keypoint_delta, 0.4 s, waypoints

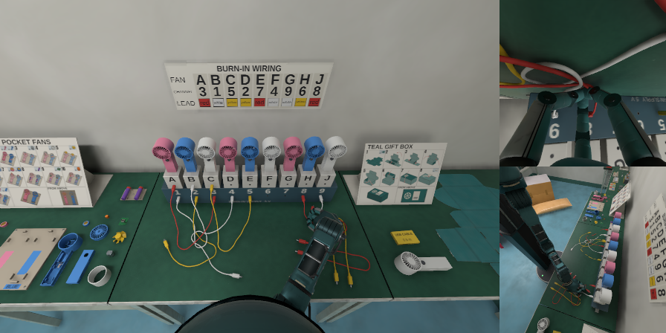R 257 739 436, -17 68 71, -92 -37 13, 0, tips 0 -6 149, 5 3 153, -5 3 154. Base. Head 0 46. Camera 757, 0 72 70, 100 0 0

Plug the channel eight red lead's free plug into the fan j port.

R501502484541517493458484505t500523483i463478462m539478460 B500500500
